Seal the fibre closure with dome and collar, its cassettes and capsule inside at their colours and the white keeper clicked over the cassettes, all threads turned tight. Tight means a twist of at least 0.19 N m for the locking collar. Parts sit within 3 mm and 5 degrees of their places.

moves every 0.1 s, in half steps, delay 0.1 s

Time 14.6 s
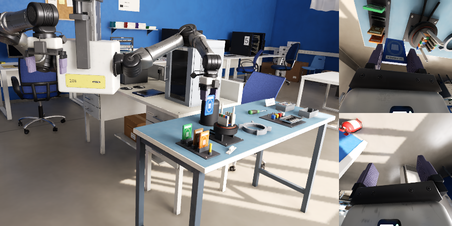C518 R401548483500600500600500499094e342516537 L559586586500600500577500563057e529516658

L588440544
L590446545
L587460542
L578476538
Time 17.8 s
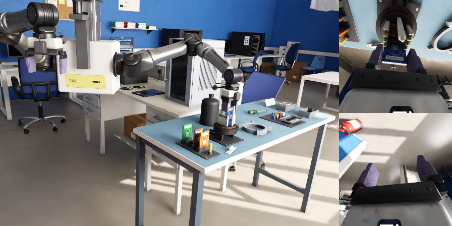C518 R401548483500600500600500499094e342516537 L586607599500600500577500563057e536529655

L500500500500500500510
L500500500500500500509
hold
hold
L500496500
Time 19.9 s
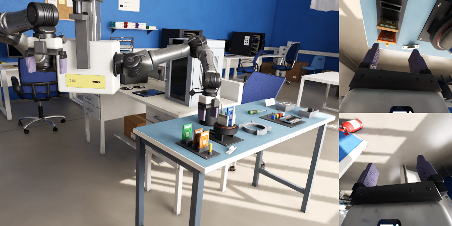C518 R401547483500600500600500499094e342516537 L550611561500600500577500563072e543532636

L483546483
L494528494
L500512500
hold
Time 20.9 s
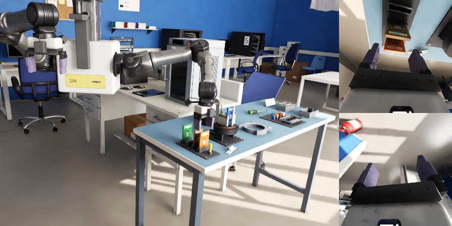C518 R401548483500600500600500499094e342516537 L548621559500600500577500563072e545536631

L500544500500500500476
L500538500
L500526500
L502512501
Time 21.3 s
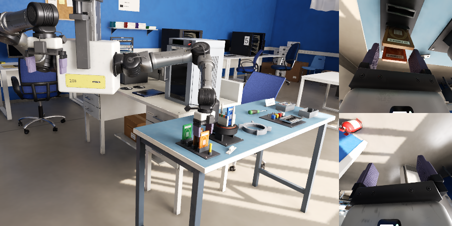C518 R401547483500600500600500499094e342516537 L548628559500600500577500563072e546539629

hold
L500500500
hold
hold
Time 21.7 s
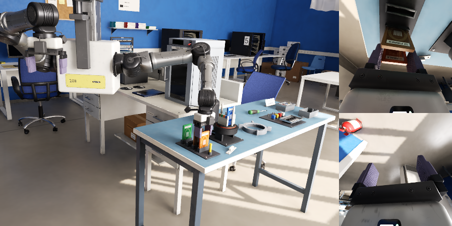C518 R401548483500600500600500499094e342516537 L548628559500600500577500563057e546539629

hold
L500488500
L500472500
L502444501
L505424504
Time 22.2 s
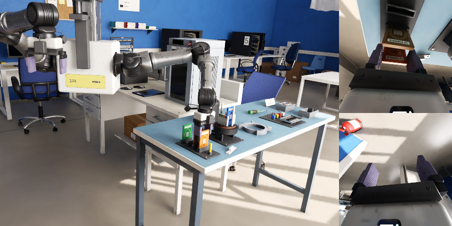C518 R401548483500600500600500499094e342516537 L548625559500600500577500563057e545537630

L514410515e484464543
L525408532e480460550
L537408545e475456559
L546414555
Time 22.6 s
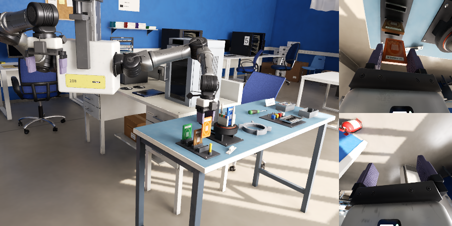C518 R401547483500600500600500499094e342516537 L551606564500600500577500563057e541528640

L551422561
L553426566
L556432569
L560436570
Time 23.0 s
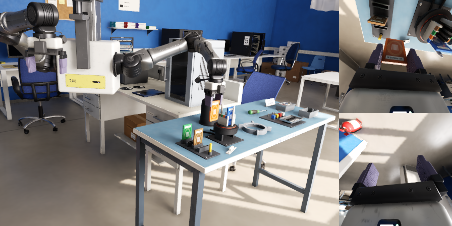C518 R401548483500600500600500499094e342516537 L562590576500600500577500563057e535521652

L561442573
L562448575
L561458573
L556470569
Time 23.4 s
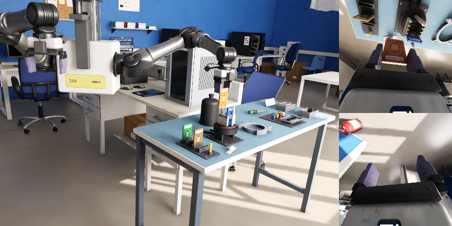C518 R401548483500600500600500499094e342516537 L575578592500600500577500563057e530519659

L546492555
L533512539
L518522521
L507522509
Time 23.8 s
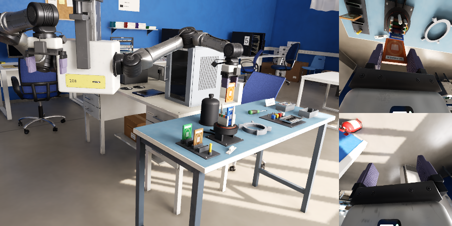C518 R401548483500600500600500499094e342516537 L583578602500600500577500563057e529520662

L502516501
hold
hold
hold
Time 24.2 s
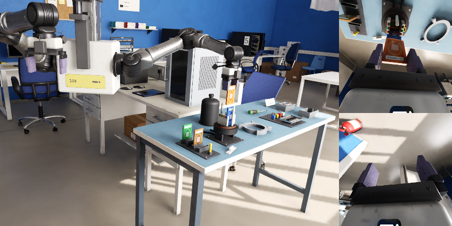C518 R401548483500600500600500499094e342516537 L584580602500600500577500563057e530521662

hold
L498510499
L498522499
L498536499
L500546500
L500552500
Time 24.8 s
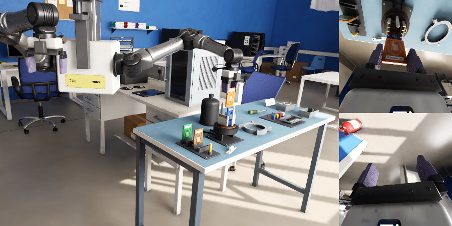C518 R401548483500600500600500499094e342516537 L583585602500600500577500563057e531523662

L500552500
L500550500
L500552500
L500556500
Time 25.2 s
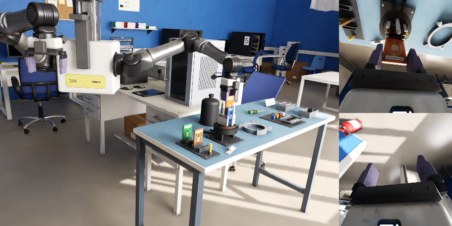C518 R401547483500600500600500499094e342516537 L584598602500600500577500563057e533526661

L500558500
L500546500
L500530500
L500514500
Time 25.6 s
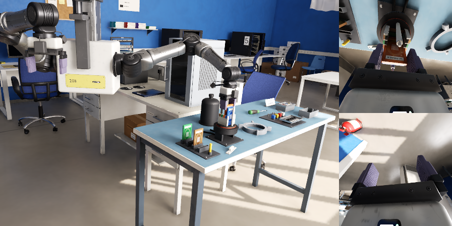C518 R401547483500600500600500499094e342516537 L584607602500600500577500563057e534529659

hold
hold
L500500500
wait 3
L500500500500500500510
L500500500500500500509
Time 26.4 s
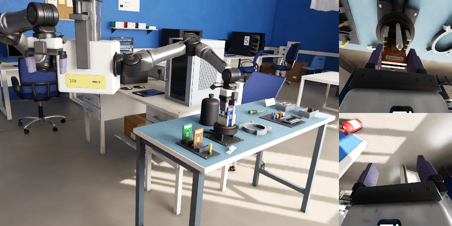C518 R401548483500600500600500499094e342516537 L584607602500600500577500563057e535529659

hold
hold
hold
hold
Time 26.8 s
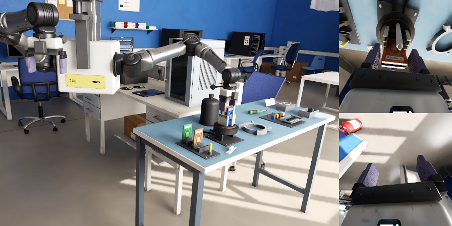C518 R401547483500600500600500499094e342516537 L584607602500600500577500563066e535529659

hold
L498492499
L498480499
L499460502
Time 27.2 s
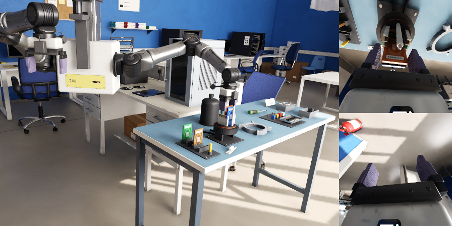C518 R401547483500600500600500499094e342516537 L583605602500600500577500563066e534529660

L500444500500500500506
L491442497
L477452492
L451470482
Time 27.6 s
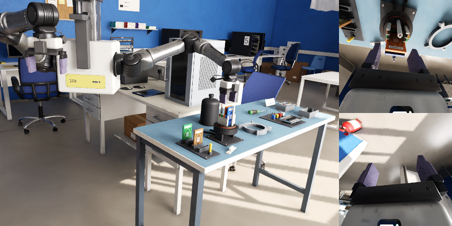C518 R401548483500600500600500499094e342516537 L580594601500600500577500563072e531525662

L427486474
L410502466
L403514463
L401526462
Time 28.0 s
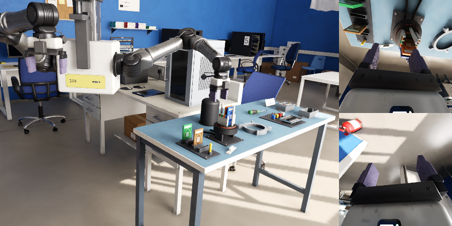C518 R401548483500600500600500499094e342516537 L564594595500600500577500563072e529520663

L402532465
L405538464
L408544465
L412550466e523514470
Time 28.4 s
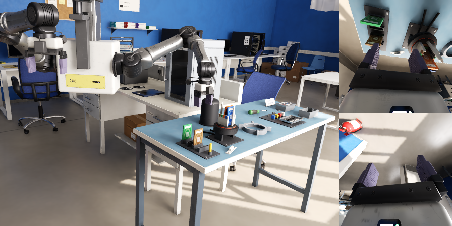C518 R401547483500600500600500499094e342516537 L542603587500600500577500563072e530519659

L417558470e528522463
L432560476e529526461
L451558482
L474546491
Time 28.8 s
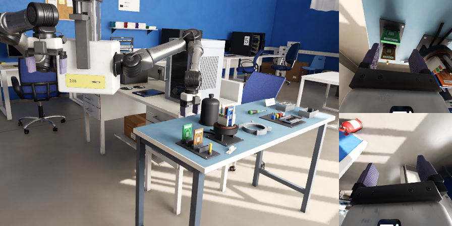C518 R401548483500600500600500499094e342516537 L530614583500600500577500563072e536524651

L489534496
L498518499
hold
hold
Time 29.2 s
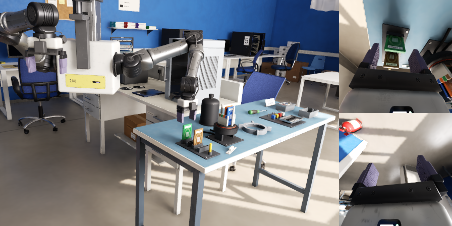C518 R401548483500600500600500499094e342516537 L529618582500600500577500563072e538526649

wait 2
L500508500
L502520501
L500536500
L500544500498500499476
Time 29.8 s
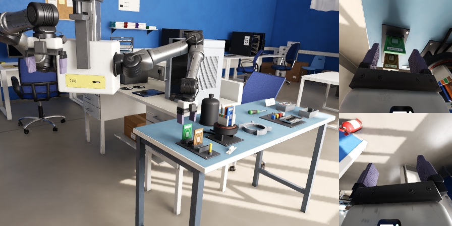C518 R401548483500600500600500499094e342516537 L529622582500600500577500564072e539527647

L500540500
L500526500
L500512500
hold
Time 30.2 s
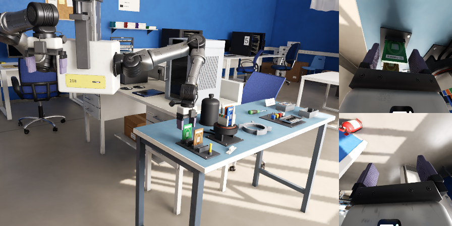C518 R401547483500600500600500499094e342516537 L529628582500600499577500563058e540530644

hold
hold
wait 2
L500486500
L500470500
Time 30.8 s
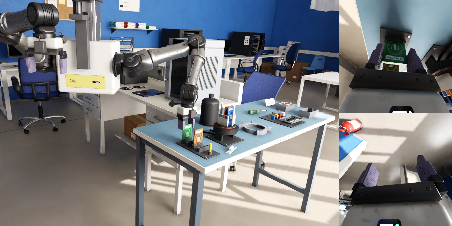C518 R401548483500600500600500499094e342516537 L529628582500600499577500563057e540529644

L502446501
L506426502e477472541
L521410507e469466551
L539406516e463466557
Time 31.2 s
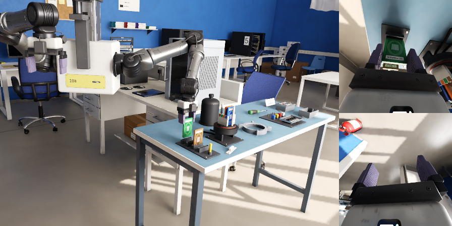C518 R401547483500600500600500499094e342516537 L530616583500600499577500563057e535523652

L555410524
L566416530
L573422533
L579426535
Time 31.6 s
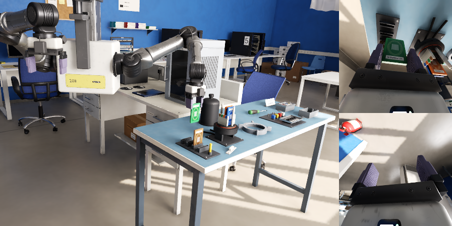C518 R401548483500600500600500499094e342516537 L543596589500600499577501563057e528517662

L583432536
L585436537
L588442538
L590448539
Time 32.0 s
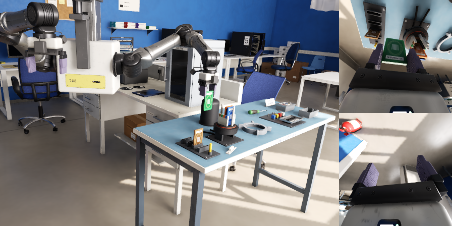C518 R401547483500600500600500499094e342516537 L561582596500600499577501563057e524516667

L590458539
L585472537
L568492531
L548512521
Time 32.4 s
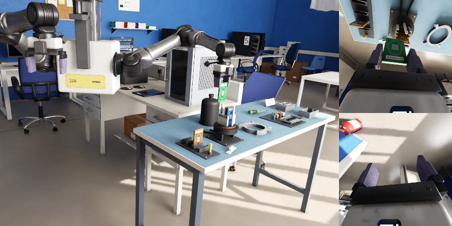C518 R401547483500600500600500499094e342516537 L577576603500600499577501563057e526518666

L526524509
L509524503
L502514501
L500506500
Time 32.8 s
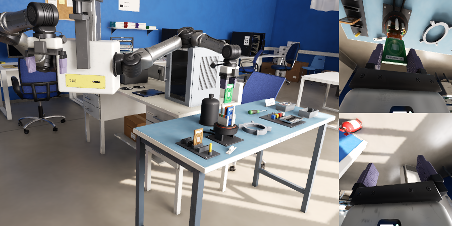C518 R401547483500600500600500499094e342516537 L581580605500600499577500563057e527520665

hold
hold
hold
L500510500
L501522498
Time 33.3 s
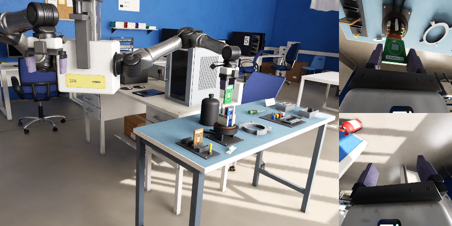C518 R401548483500600500600500499094e342516537 L581581605500600499577500563057e527520665

L499538497498500499500
L498546499
L500550500
L502552501
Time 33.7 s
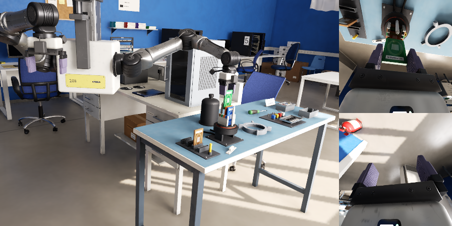C518 R401548483500600500600500499094e342516537 L581591605500600499577501563057e529523665

L500552500
L500552500
L500554500
L500558500
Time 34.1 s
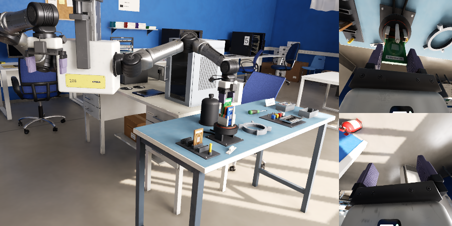C518 R401547483500600500600500499094e342516537 L581601605500600499577501563057e531527664

L500546500
L500530500
L500514500
hold
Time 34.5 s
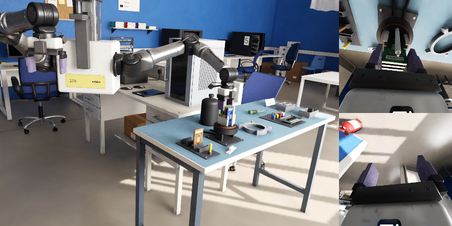C518 R401547483500600500600500499094e342516537 L581607605500600499577501563057e533529663

L500502500
hold
L500500500
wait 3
L500500500500500500510
L500500500500500500509
hold
hold
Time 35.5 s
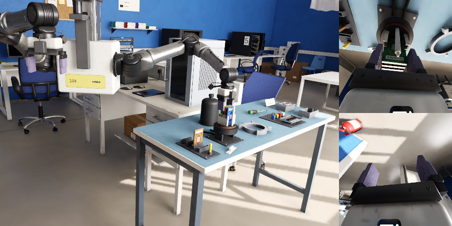C518 R401547483500600500600500499094e342516537 L581607605500600499577501563063e533529663

hold
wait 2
L500490500
L500476500
L500454500
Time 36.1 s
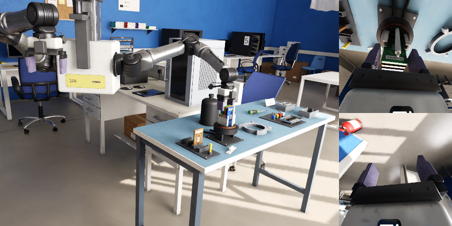C518 R401547483500600500600500499094e342516537 L581606605500600499577501563066e532528663

L498438499500500500506
L487440489
L473456473
L450478450
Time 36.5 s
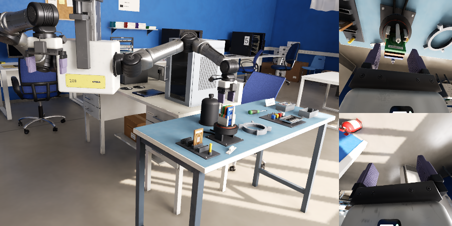C518 R401548483500600500600500499094e342516537 L579594602501600499577500563066e530524664

L431496433
L420514422
L418526422
L421536423502500501500
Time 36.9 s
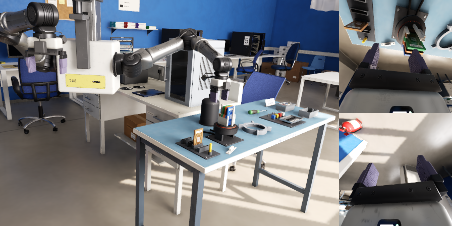C518 R401548483500600500600500499094e342516537 L564596588501600499577500563072e532522658

L423544426
L424554428
L429560432
L442566443
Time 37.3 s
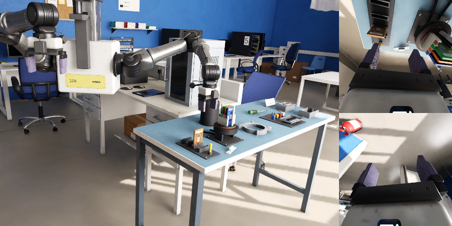C518 R401548483500600500600500499094e342516537 L548606573501600500577500563072e538526647

L456564457
L475554476
L488538492
L499520497
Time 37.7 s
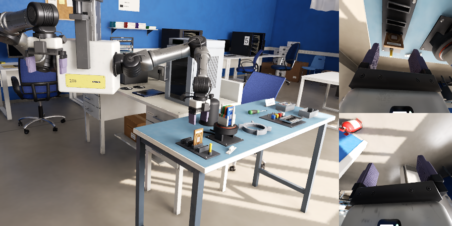C518 R401547483500600500600500499094e342516537 L542618567500600500577500563072e542532638

hold
hold
hold
hold
L499510502
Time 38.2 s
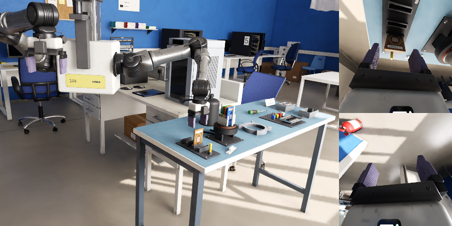C518 R401548483500600500600500499094e342516537 L542618567500600500577500563072e543532638

L499522502
L500536500
L500544500500500500476e508524488
L500540500e508522490
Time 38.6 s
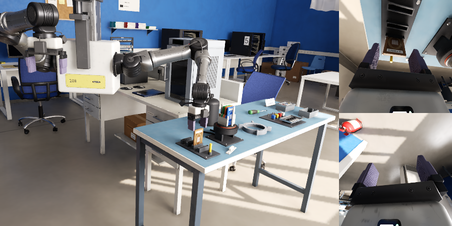C518 R401547483500600500600500499094e342516537 L542625567500600500577500563072e544535636

L500526500
L500512500
hold
hold
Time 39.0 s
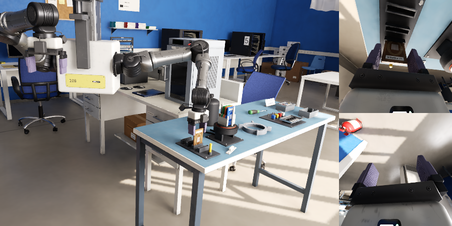C518 R401547483500600500600500499094e342516537 L542629567500600500577500563057e544537635

hold
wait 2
L500486500
L500468500
L502442501
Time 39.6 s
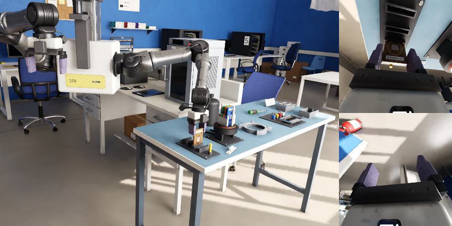C518 R401548483500600500600500499094e342516537 L542627567500600500577500563057e544535636

L506420506
L517406519
L530404534
L543406547
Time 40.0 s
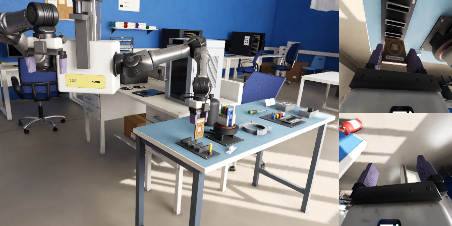C518 R401547483500600500600500499094e342516537 L545608570501600499577500563057e539527645

L551412554e464466564
L555418560
L558424563
L561428567
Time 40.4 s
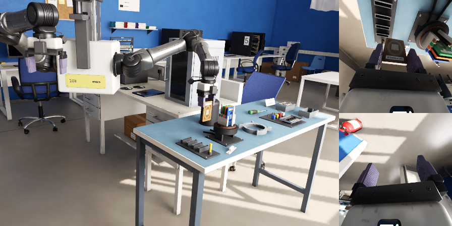C518 R401548483500600500600500499094e342516537 L556590583500600499577500563057e532521657

L564434570
L567440573
L567446573
L564460570
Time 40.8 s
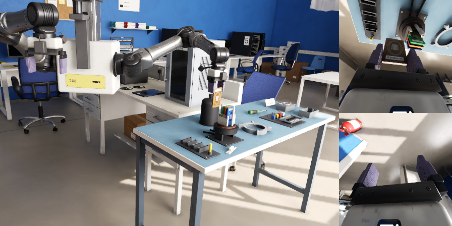C518 R401548483500600500600500499094e342516537 L568579595500600499577500563057e526518666

L556478563
L541502546
L526520528
L512530513
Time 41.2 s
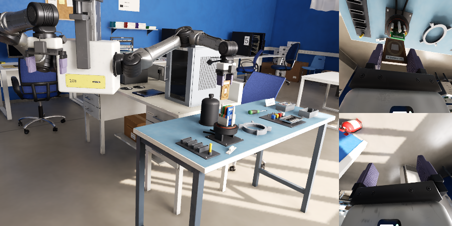C518 R401548483500600500600500499094e342516537 L579576607500600500577500563057e525520668

L505528504
L500518500
hold
hold
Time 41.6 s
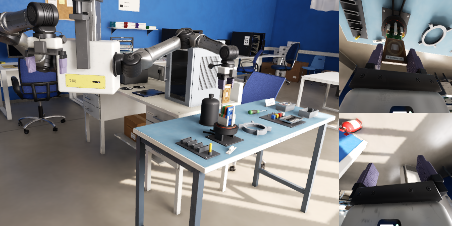C518 R401548483500600500600500499094e342516537 L579580608500600500577500563057e526521669

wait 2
L500510500
L501522498
L501536498
L501546498
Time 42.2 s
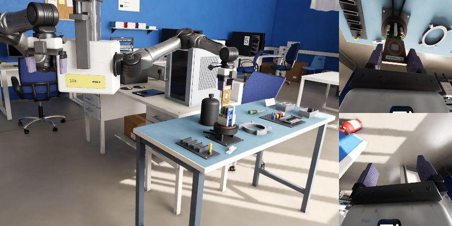C518 R401548483500600500600500499094e342516537 L579583608500600500577500563057e526522668

L500552500
L500552500
L500550500
L500552500
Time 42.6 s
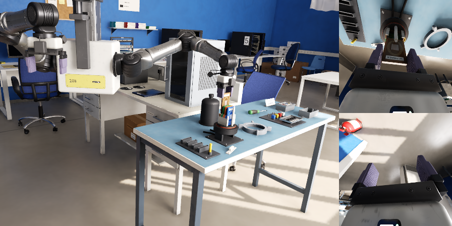C518 R401547483500600500600500499094e342516537 L579595608500600500577500563057e528526668

L500556500
L500558500
L500546500
L500530500
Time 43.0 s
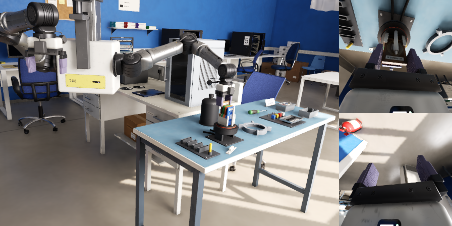C518 R401548483500600500600500499094e342516537 L579606608500600500577500563057e531529666

L500512500
L500504500
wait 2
L500500500
hold
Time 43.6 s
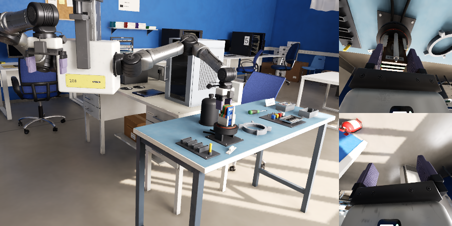C518 R401548483500600500600500499094e342516537 L579608608500600500577500563057e531530666

hold
hold
L498500499500500500510
L498500499500500500509
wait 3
